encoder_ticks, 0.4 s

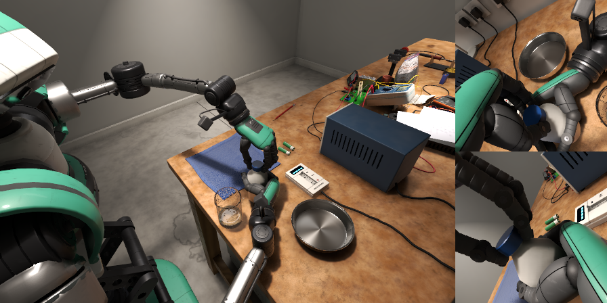R joints 11 45 -22 104 130 -24 0, 511 -109 75, 7 100 -6, 100 -7 1, 11, tips 15 23 122, 21 54 123, 5 44 121, -12 52 120, -29 66 110. L joints 95 12 -85 83 82 -58 8, 505 -146 131, 0 1 -100, -43 90 0, 19, tips 25 -30 124, 20 -66 126, 3 -62 125, -12 -58 122, -28 -60 109. Torso joints 242. Camera 197 -520 594, 39 66 -64, 82 -56 -9
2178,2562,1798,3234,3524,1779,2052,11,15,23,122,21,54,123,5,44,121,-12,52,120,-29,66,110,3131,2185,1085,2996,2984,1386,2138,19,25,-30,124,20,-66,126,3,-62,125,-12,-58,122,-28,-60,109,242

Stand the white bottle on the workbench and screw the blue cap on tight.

2180,2557,1797,3225,3526,1771,2048,0,16,63,108,19,30,112,5,34,116,-11,50,119,-30,62,109,3099,2143,1129,2871,3155,1331,1763,3,17,-70,103,20,-36,113,5,-50,119,-12,-58,122,-27,-60,109,243
